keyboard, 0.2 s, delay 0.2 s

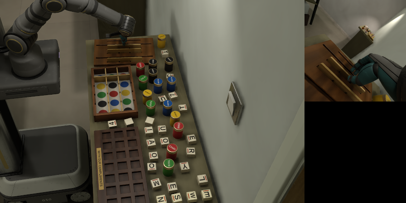R -100 1081 1343, 0 100 7, -9 -7 99, 12, tips 13 27 104, 18 51 105, 4 52 105. Base. Camera 1139, 2 74 67, 100 -3 0

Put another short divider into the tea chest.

> f1
